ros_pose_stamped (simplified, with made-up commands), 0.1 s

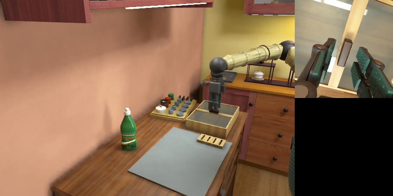R 592 -272 855, -1 1 -100, 4 -100 -1, 40. Camera 224 939 1408, 52 -77 -38, -83 -55 -2
pose: {position: {x: 0.5919, y: -0.2723, z: 0.8546}, orientation: {x: -1.000, y: -0.022, z: 0.006, w: 0.005}}
gripper: {position: 0.0400}

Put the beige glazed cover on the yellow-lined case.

pose: {position: {x: 0.5920, y: -0.2722, z: 0.8371}, orientation: {x: -1.000, y: -0.022, z: 0.005, w: 0.005}}
